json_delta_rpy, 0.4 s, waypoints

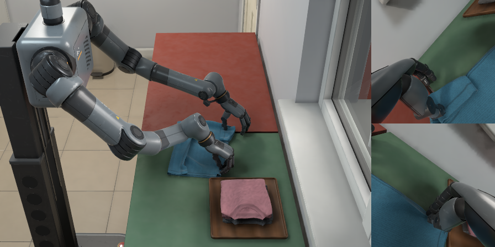R 599 -21 17, 0 0 -100, 98 -17 0, 0, tips 16 41 122, 24 50 125, 6 52 124, -13 48 121. L 656 214 23, 0 -1 -100, -95 32 0, 57, tips 17 -10 123, 27 -83 125, 6 -83 125, -16 -84 121. Base. Camera 507 -1435 1224, -3 81 -58, 100 2 -1

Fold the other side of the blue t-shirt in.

{"right": {"position": {"x": -0.5, "y": -0.5, "z": -1.4}, "rotation": {"roll": 0.0, "pitch": 0.1, "yaw": 0.0}, "thumb": {"thumb_x": 4.0, "thumb_y": 24.0, "thumb_z": -11.0}, "index": {"index_x": -0.9, "index_y": -16.4, "index_z": -7.6}, "middle": {"middle_x": 0.0, "middle_y": -8.0, "middle_z": -4.2}, "ring": {"ring_x": -0.2, "ring_y": 0.3, "ring_z": 0.1}}, "left": {"position": {"x": 1.3, "y": -0.7, "z": -3.7}, "grip": 0.62, "thumb": {"thumb_x": -0.1, "thumb_y": -0.4, "thumb_z": 0.0}, "index": {"index_x": -0.3, "index_y": -1.8, "index_z": 0.0}, "middle": {"middle_x": 0.0, "middle_y": -1.8, "middle_z": 0.0}, "ring": {"ring_x": -0.1, "ring_y": 1.4, "ring_z": 0.0}}, "base": {"forward": 0.1, "left": 0.0, "turn_left": 0.0}}
